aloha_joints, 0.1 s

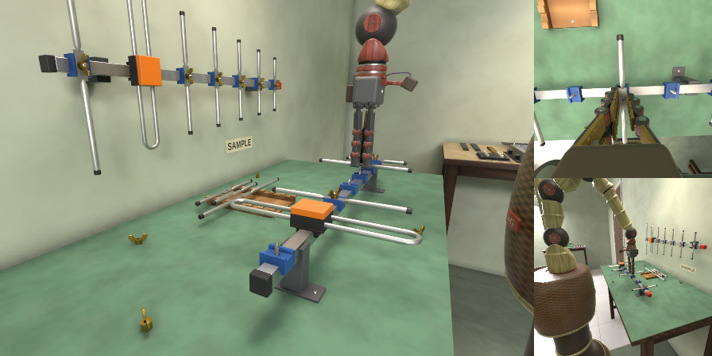R joints 4 5 43 103 0 28 2, 491 -28 117, 2 0 -100, -11 -99 0, 13. Torso joints 266. Base. Camera 427 668 246, 39 -88 -26, -92 -40 0
[0.064, 0.091, 0.753, 1.789, 0.004, 0.488, 0.038, 0.10, 0.266, 0.000, 0.000, 0.000]

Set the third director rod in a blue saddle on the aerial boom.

[0.064, 0.096, 0.753, 1.786, 0.004, 0.487, 0.036, 0.07, 0.266, 0.000, 0.000, 0.000]
